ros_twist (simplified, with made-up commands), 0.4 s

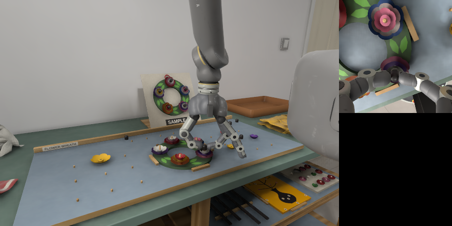R 472 -82 56, 0 0 -100, -64 -77 0, 11, tips 0 -20 158, 30 106 171, 0 15 160, -30 106 171. Base. Camera 79 352 327, 77 -58 -27, -60 -80 0

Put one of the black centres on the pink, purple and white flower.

twist: {linear: {x: 0.000, y: 0.000, z: 0.000}, angular: {x: 0.00, y: 0.00, z: 0.00}}
gripper: {position: 0.020}
thumb: {thumb_x: 0.000, thumb_y: -0.016, thumb_z: 0.003}
index: {index_x: 0.000, index_y: 0.000, index_z: 0.000}
middle: {middle_x: 0.000, middle_y: 0.017, middle_z: 0.004}
ring: {ring_x: 0.000, ring_y: 0.000, ring_z: 0.000}
cmd_vel: {linear: {x: 0.000, y: 0.000}, angular: {z: 0.000}}
